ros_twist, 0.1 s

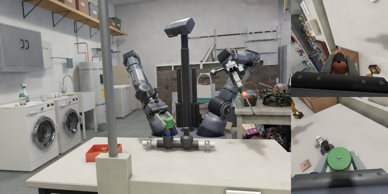R 430 -64 129, 45 63 -63, 82 -58 0, 57. L 418 262 282, 72 19 -67, -69 31 -65, 32. Base. Camera 1521 81 373, -97 -22 -10, -22 97 -5

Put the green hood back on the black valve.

right_twist: {linear: {x: -0.004, y: -0.002, z: -0.086}, angular: {x: 0.00, y: 0.00, z: 0.00}}
right_gripper: {position: 0.051}
left_twist: {linear: {x: 0.000, y: 0.000, z: 0.000}, angular: {x: 0.00, y: 0.00, z: 0.00}}
left_gripper: {position: 0.024}
cmd_vel: {linear: {x: 0.000, y: 0.000}, angular: {z: 0.00}}
